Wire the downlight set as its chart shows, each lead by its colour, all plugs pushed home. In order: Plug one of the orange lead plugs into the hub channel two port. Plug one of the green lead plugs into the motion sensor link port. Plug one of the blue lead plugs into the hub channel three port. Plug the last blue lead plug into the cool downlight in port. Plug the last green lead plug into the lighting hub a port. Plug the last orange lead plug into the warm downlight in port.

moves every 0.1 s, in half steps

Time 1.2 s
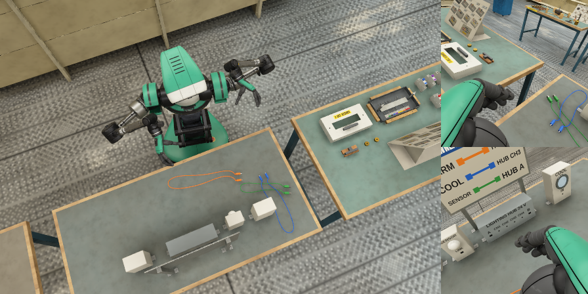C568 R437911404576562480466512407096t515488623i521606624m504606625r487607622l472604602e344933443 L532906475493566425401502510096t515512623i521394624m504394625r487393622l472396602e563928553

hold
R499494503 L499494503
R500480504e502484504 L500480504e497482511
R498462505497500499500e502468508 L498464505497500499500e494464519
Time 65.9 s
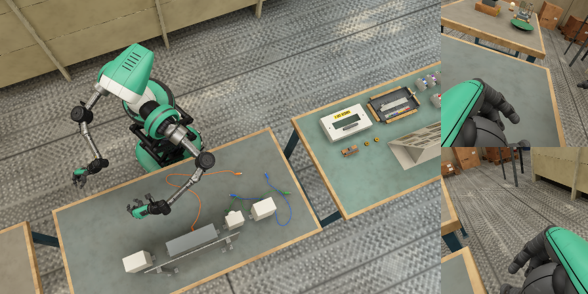C568 R294962375469571436409497541006t515532625i516562625m506544574r490540566l479539559e298932471 L377949347442558557570500571012t516472625i515433626m506457574r490460566l479461559e476934401

hold
hold
hold
hold
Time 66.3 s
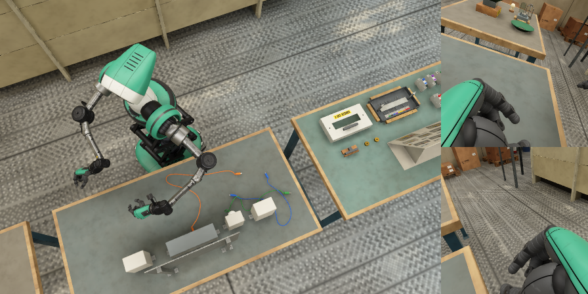C568 R296961375469571436409497541006t515532625i516562625m506544574r490540566l479539559e298932471 L379949347441557557570500571012t516472625i515433626m506457574r490460566l479461559e476934401

hold
hold
hold
Lt499506500i499494501
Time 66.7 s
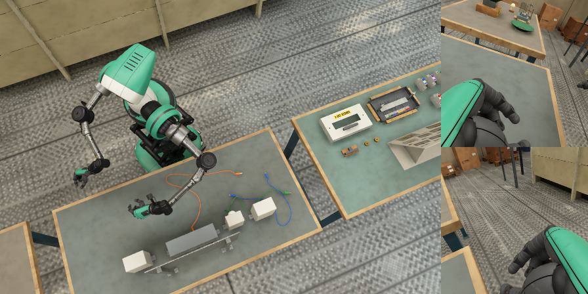C568 R296961375469571436409497541006t515532625i516562625m506544574r490540566l479539559e298932471 L379949347441557557570500571012t516472625i515433626m506457574r490460566l479461559e476934401

Lt499518502i499480502
Lt499530500i499470500
Lt500532498i500470497
Lt501523496i501481496
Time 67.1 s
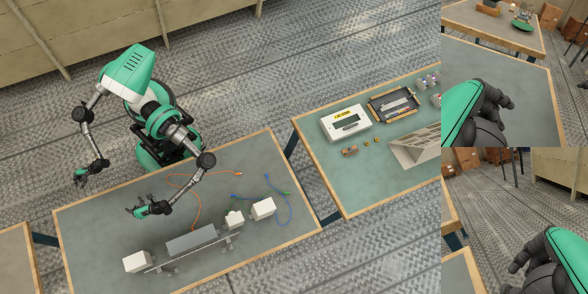C568 R296961375469571436409497541006t515532625i516562625m506544574r490540566l479539559e298932471 L379949347441557557570500571056t514501626i514403626m506457574r490460566l479461559e476934401

hold
Lt500504499
hold
L510500502t500492501i500503501
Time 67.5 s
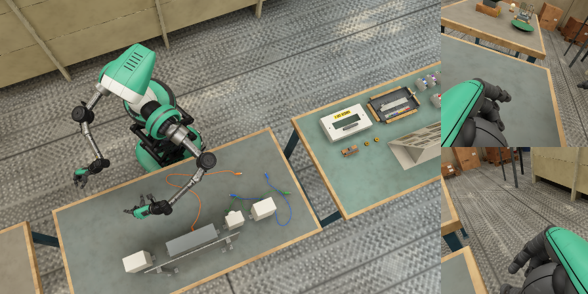C568 R296961375469571436409497541006t515532625i516562625m506544574r490540566l479539559e298932471 L379949347441557557570500571072t515513623i515394624m506457574r490460566l479461559e476934401

L547498507496494497500t500486502i500508502
L583498513495490494500t500485499i500511501
L605498515494486492500t500488494i500512499
L608498516493488490500t500489487i500511493
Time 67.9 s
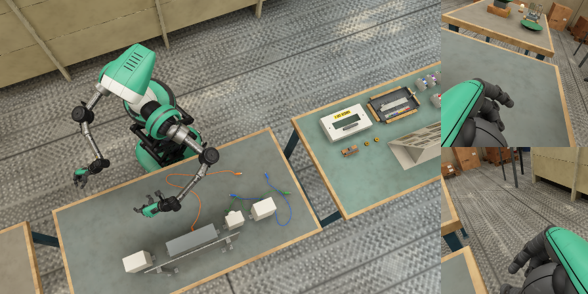C568 R296961375469571436409497541006t515532625i516562625m506544574r490540566l479539559e298932471 L393949348440561551565500576048t515495622i515407625m506457574r490460566l479461559e480940412

L608502516493488490500t501489485i500512486e523518569
L607502514493488490500t501490488i501512484e521512566
L607504514494488492500t501488494i501510490e516510561
L607504514495488491500i501510496
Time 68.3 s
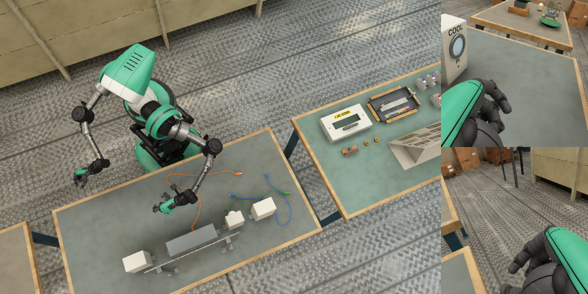C568 R296961375469571436409497541006t515532625i516562625m506544574r490540566l479539559e298932471 L415950351439567542557501582026t516481607i516424608m506457574r490460566l479461559e484944426

L607506514494488489500t500496499i500506499
L607506514494488489500i500505500
L607510514494488489500i500504500
L607512514494488489500
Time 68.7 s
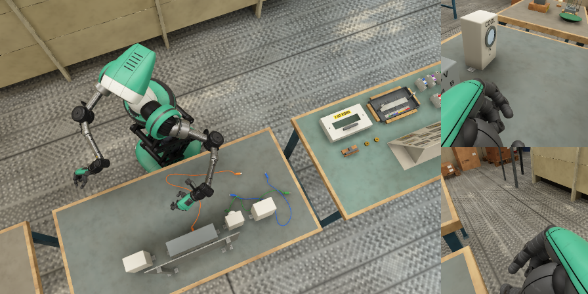C568 R296961375469571436409497541006t515532625i516562625m506544574r490540566l479539559e298932471 L437952354440573533549501587018t516477606i517431608m506457574r490460566l479461559e486945437

L607514514495488491500t501497500e506494537
L605514515497488490500
L605516515496488488500i501504498m500500499r500500499
L604518513496488488500i500501500m500499500r500500501
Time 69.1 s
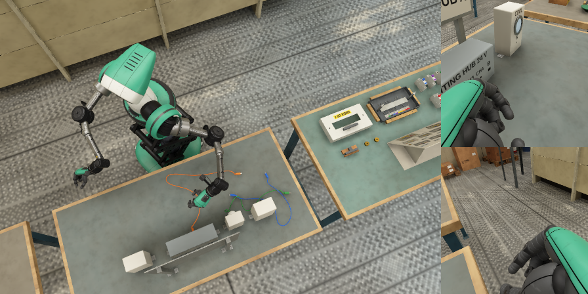C568 R296961375469571436409497541006t515532625i516562625m506544574r490540566l479539559e298932471 L458955357442578525541500591014t517474606i517433607m506457574r490460566l479461559e487944444

L604522513496488488500t500499499i500502499m500499500r500499500
L602524514497488490500t500495498i501505498m500500498r500499498l500499498
L601526512497488490500t500499500i500499500m500500501r499500500l500500501
L601526512496488488500m500500501r500501501l500500501e507486510
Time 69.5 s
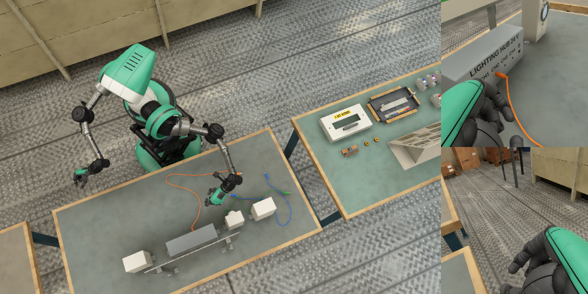C568 R296961375469571436409497541006t515532625i516562625m506544574r490540566l479539559e298932471 L480960359445582518532500595009t517471605i518437606m506456573r490459565l479461558e487943447

L601530512496488488500e508484507
L600532513496488488500t500501501
L600534513499488489500
L598536514499488489500
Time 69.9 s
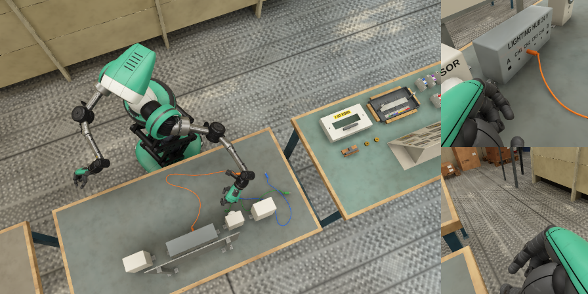C568 R296961375469571436409497541006t515532625i516562625m506544574r490540566l479539559e298932471 L501967362450586512524500597012t517472606i518433607m506456574r490460566l479461560e489940447

L597540512499488489500
L597542512498488488500
L596544511498488488500
L585542512499488489500
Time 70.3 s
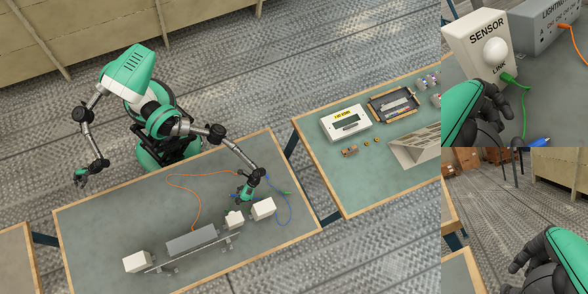C568 R296961375469571436409497541006t515532625i516562625m506544574r490540566l479539559e298932471 L521976364455589507516500599013t517472606i518433607m506456574r490460566l479461560e490937442

L551526507
L519508501
hold
hold
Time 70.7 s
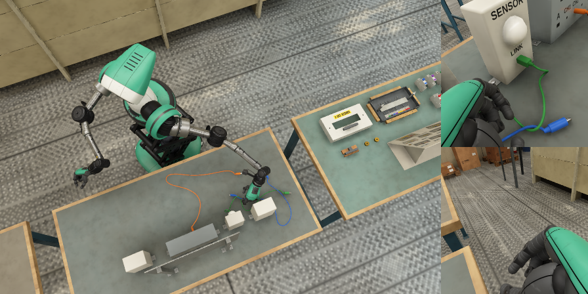C568 R296961375469571436409497541006t515532625i516562625m506544574r490540566l479539559e298932471 L527979365457590505513500599013t517472606i518433607m506456574r490460566l479461560e491936439

L497500499499500498500
L500500500
L488504502500498500500
L468510508500494500500
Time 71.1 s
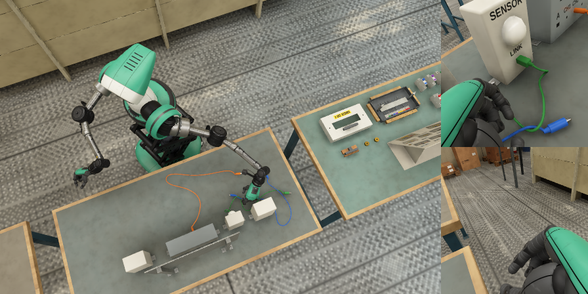C568 R296961375469571436409497541006t515532625i516562625m506544574r490540566l479539559e298932471 L527980365458590505512500599013t517472606i518433607m506456574r490460566l479461560e490937440

L452514512500492500500
L447516515500492500500
L453518509498494501500
L469526505
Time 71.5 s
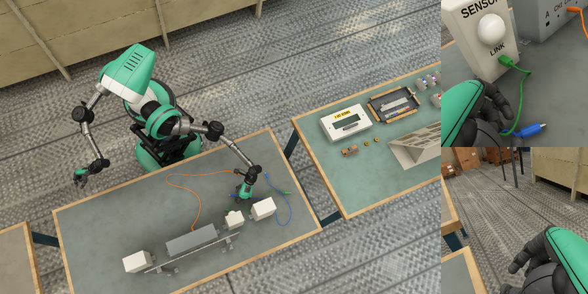C568 R296961375469571436409497541006t515532625i516562625m506544574r490540566l479539559e298932471 L517983367458591503507500600013t517472606i518433607m506456574r490460566l479461560e486944451

L483522502
L494512501
Le504494503
hold
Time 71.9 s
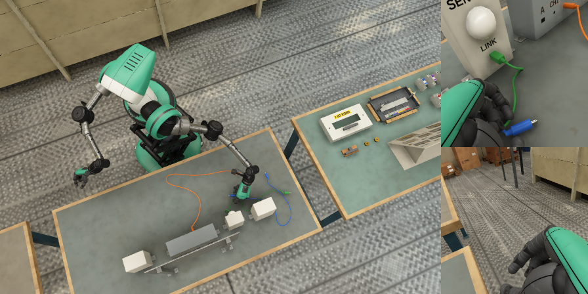C568 R296961375469571436409497541006t515532625i516562625m506544574r490540566l479539559e298932471 L514986367458591503507500600013t517472606i518433607m506456574r490460566l479461560e485946453

Li500500501
hold
hold
hold
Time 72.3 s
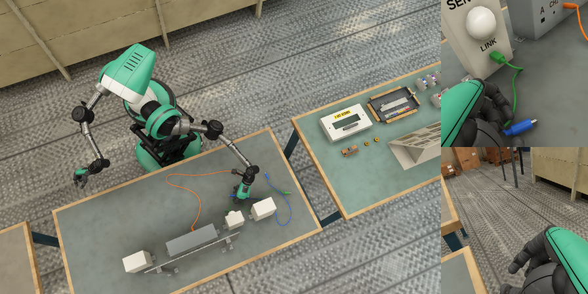C568 R296961375469571436409497541006t515532625i516562625m506544574r490540566l479539559e298932471 L514986367458591503507500600013t517472606i518433608m506456574r490460566l479461560e486945453

L496510497500496500500
L494518497500492500500t500497500i500503500
L495514498t500495500i500505500
L496506500i500505500
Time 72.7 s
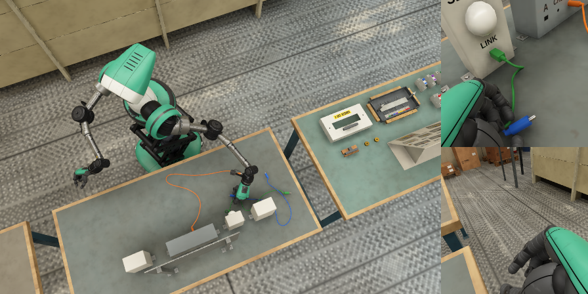C568 R296961375469571436409497541006t515532625i516562625m506544574r490540566l479539559e298932471 L514988367458591501503501600009t517470606i518436607m506456574r490460566l479461560e485946454

L498506501i500504501
Li500504501
Lt500503500i500500501
Lt500499499i500502500m500500499r500500499l500500499
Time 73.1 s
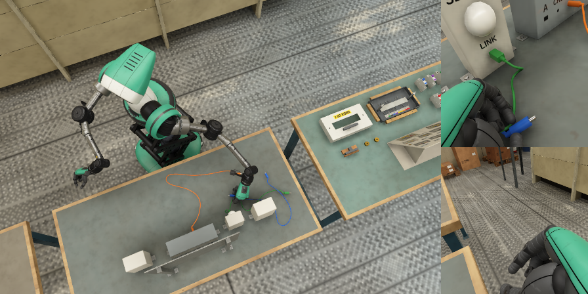C568 R296961375469571436409497541006t515532625i516562625m506544574r490540566l479539559e298932471 L514988366458591501503501600005t517468607i518439607m506456574r490460566l479461560e485946454

Lt501495498i501505498m500500497r500500497l501500497
Lt501492497i501508497
Lm500500497r500500497l501499497
Li501506498m500500497r500500497l501500497
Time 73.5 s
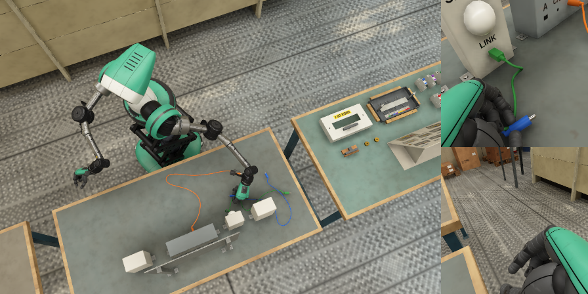C568 R296961375469571436409497541006t515532625i516562625m506544574r490540566l479539559e298932471 L513988367458591501503500600001t518465605i519442606m506456571r490460563l479461557e485947454

Lt500495498m500500497r500500497l500500498
Lm500500497r500500497l500500498
Lt500494497i501506498m500500497r500500497l500500498
Li501507498m500500497l500499498
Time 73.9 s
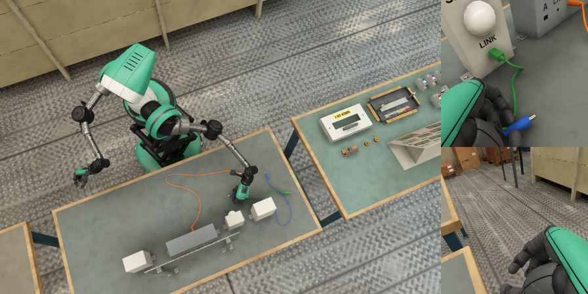C568 R296961375469571436409497541006t515532625i516562625m506544574r490540566l479539559e298932471 L514988367458591501503500600000t518465605i519442606m506456567r490460560l479460554e485946454

L499502503m500500497r500499498l500499498
L499494503m500500497
L501484502
L500470500t501493497m500499499r499499499l500499499
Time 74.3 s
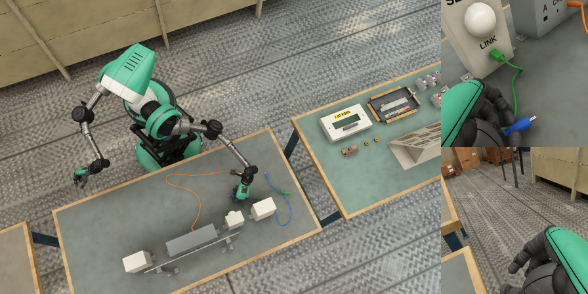C568 R296961375469571436409497541006t515532625i516562625m506544574r490540566l479539559e298932471 L514987367458591501503500600000t518465605i519443607m506456563r490460558l479460552e485946454

L500460500
L498456501
L498458501i502508496r500499499
L500472500
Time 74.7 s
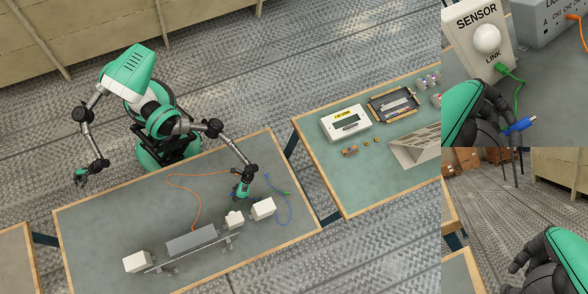C568 R296961375469571436409497541006t515532625i516562625m506544574r490540566l479539559e298932471 L514979367458591501503500600001t518465606i519443607m506455563r490459557l478459551e486944455

hold
Lt500495498i500505497r500498499
Lt500497499i499503498r500499500
Lm500500501l500500501
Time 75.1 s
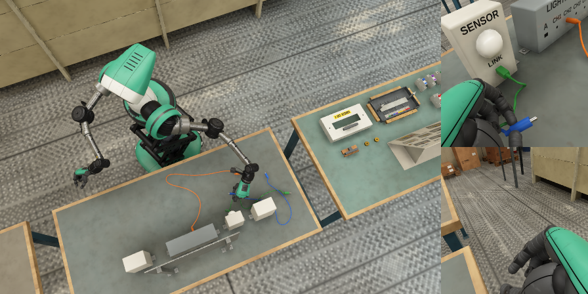C568 R296961375469571436409497541006t515532625i516562625m506544574r490540566l479539559e298932471 L514977367458591501503500600001t517465606i519443608m506455563r490457556l478459551e486943455

Lr500500501
L495498498498498501500m500500502r500500501
L475488486490488503500
L454480472483476507500
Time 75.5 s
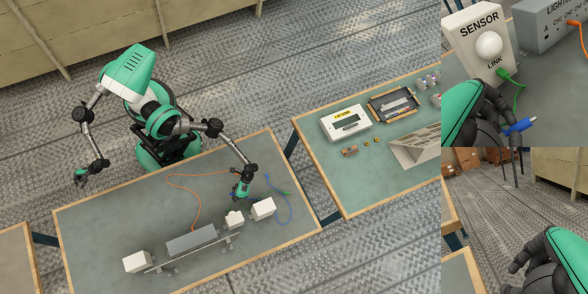C568 R296961375469571436409497541006t515532625i516562625m506544574r490540566l479539559e298932471 L512977366457590498500502600001t517465606i518443608m506455565r490457557l478459552e485945456

L438474465478470509500
L432474466476468510500
L429476467479468511500
L429478467480468513500i501504498l501500501
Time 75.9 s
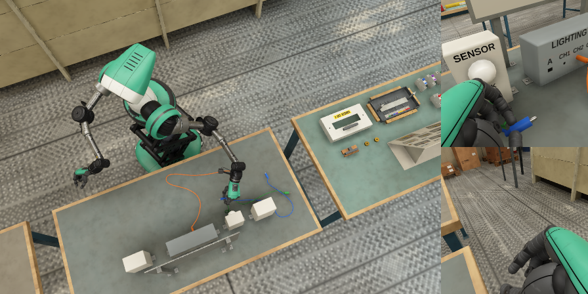C568 R296961375469571436409497541006t515532625i516562625m506544574r490540566l479539559e298932471 L499972358455585475477516596001t517465606i518443608m506455565r490457557l478459552e477954464

L427482468482466514500t501496498i501505498
L425484469482466514500t501495498m500500499l501500500
L422484471484466513500r500500499l500500499
L420486472485466515500t501494498i501506497m500500498
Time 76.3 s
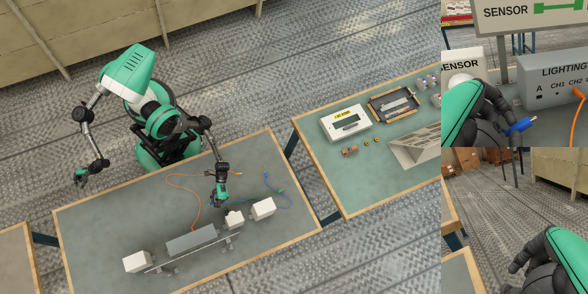C568 R296961375469571436409497541006t515532625i516562625m506544574r490540566l479539559e298932471 L483968350456577454453524585001t518465606i519443608m506455564r490457557l479459552e466962469

L418490473488466515500
L420492472490466516500t500493497i501507496
L421494474495466516500t501492496i502508496e429544481
L422496476497464515500e438534481
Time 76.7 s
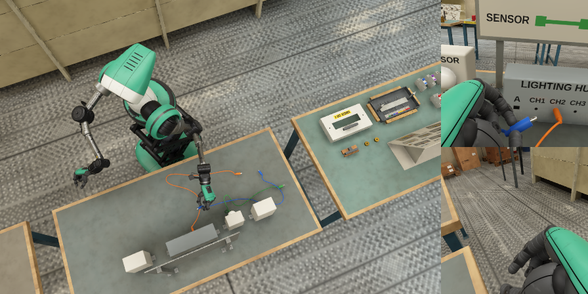C568 R296961375469571436409497541006t515532625i516562625m506544574r490540566l479539559e298932471 L467966344461569439431522569001t517465606i519443608m506455563r490457557l478459551e451972467

L423500477499464514500r500499499e440530477
L425500478501464515500e440528468
L428504479505464513500e450524461
L433506481507464512500e462520454
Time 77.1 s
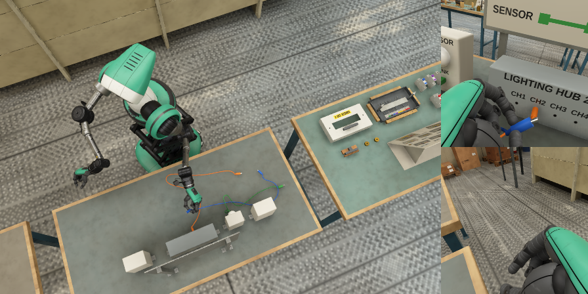C568 R296961375469571436409497541006t515532625i516562625m506544574r490540566l479539559e298932471 L452966339471566431414514549000t518465606i520444608m506455563r490457556l478459551e439977461

L441508482508464511500e476516445
L446508483513464511500e491512435
L453512484516464510500e501506425
L460514485517464507500e509500418
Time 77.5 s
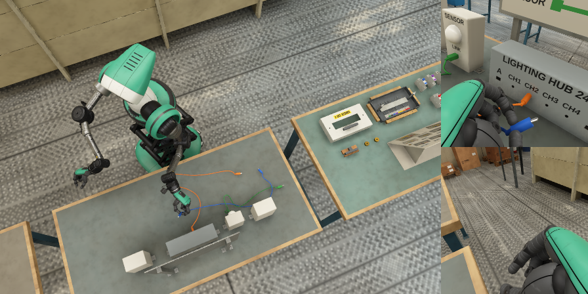C568 R296961375469571436409497541006t515532625i516562625m506544574r490540566l479539559e298932471 L440968335484570430403503525000t518465606i520444608m506455563r490457556l478459551e436980448

L467516485519466506500e511496413
L475516486522466504500e497494413
L485516488523468501500e476494420
L493514486524468499500e465492428
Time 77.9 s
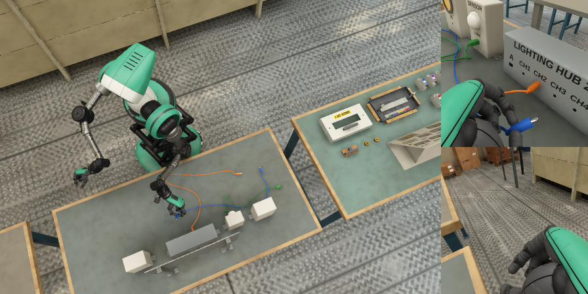C568 R296961375469570436409497541006t515532625i516562625m506544574r490540566l479539559e298932471 L436970334496577436400499505000t518465606i520444608m506455563r490457556l478459551e437979434

L502510499504498500500
hold
L500502500500500500500
L501502497
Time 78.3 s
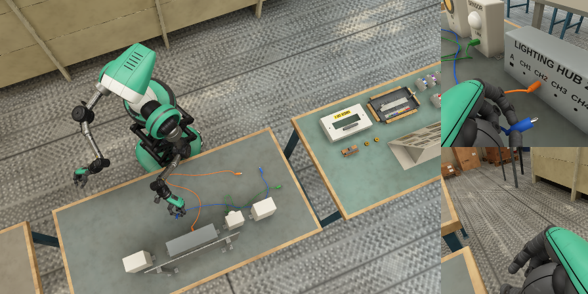C568 R296961375469570436409497541006t515532625i516562625m506544574r490540566l479539559e298932471 L436971334496578437400499505000t518465606i520444608m506455563r490457556l478459551e437979434

hold
L500500500t502494498i500505497l500500499
R502496499e503506501 L500500500t501497499i499503498
R502490499e514526506 Lm500500501r500501501l501500501e500494504
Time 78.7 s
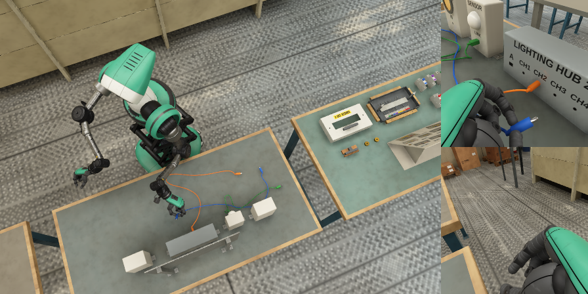C568 R296961375469571436409497541006t515532625i516562625m506544574r490540566l479539559e298933471 L436971334496577437400499505001t518465606i519443608m506455563r490457556l478459551e437979435

R502482499e530536509 L501502497e501484511
R500472500e541532513 Lm500500502e503474514
R501466502498500501500e545520512 L501502502e503466519
R501464502e547510512 Le502464521
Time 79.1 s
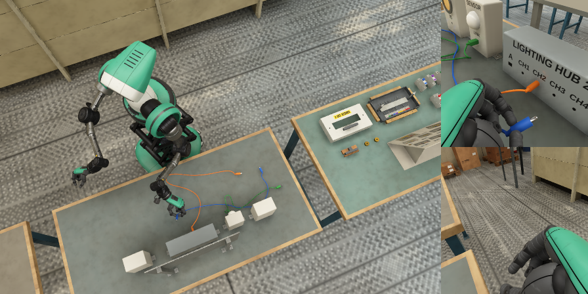C568 R296956375469571437409497541006t515532625i516562625m506544574r490540566l479539559e306939473 L436972333496577437400499505001t518465606i518443608m506455565r490457557l479459552e437975437

R500462500e550502510 L501502502e502460521
R500464500e552498509 Le503460519
R502466499e551496507 Lt501496498i501504498e504462516
R500472500e550498505 L501500502e502468512
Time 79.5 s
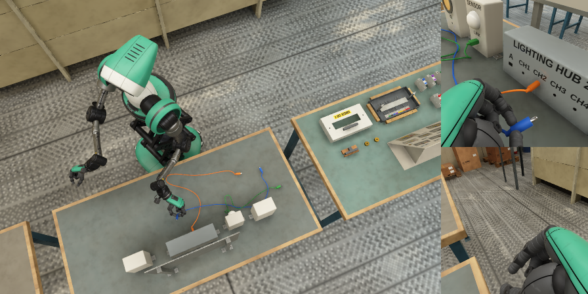C568 R296948375469571436409497541006t515532625i516562625m506544574r490540566l479539559e316938474 L436972334496578437400499505001t518465606i518443608m506455565r490457557l479459552e438967441

R500478500e548502504 Lm500500499e501474511
R500486500e547508503 L498498501
R500494500e543512500
R500500500e527512499
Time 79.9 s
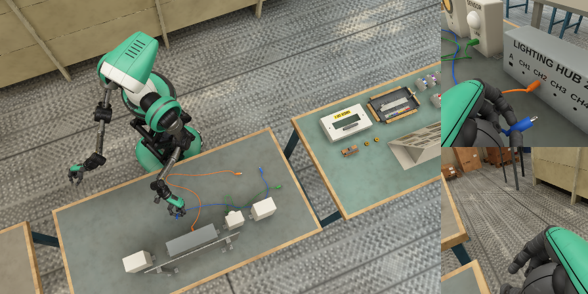C568 R296945375469571436409497541006t515532625i516562625m506544574r490540566l479539559e325939475 L436972334496578437400499505001t518465606i519443608m506455564r490457557l479459552e438963442

hold
hold
hold
hold
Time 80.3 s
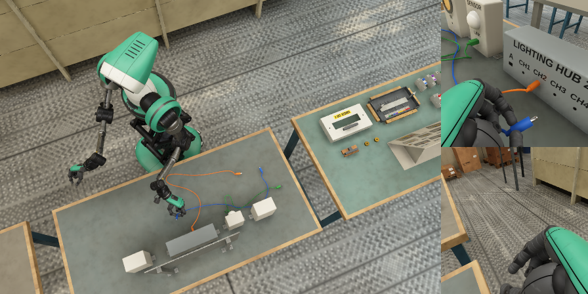C568 R296945375469570436409497541006t515532625i516562625m506544574r490540566l479539559e327940475 L436972334496578437400499505001t518465606i519443608m506455564r490457557l479459552e438963442

L503490496508490498500e502496470
L505482493516482496500e493494443
L505484488520478496500t501495498i501505497
L505494488520478496500m500500499r499499499l500500499
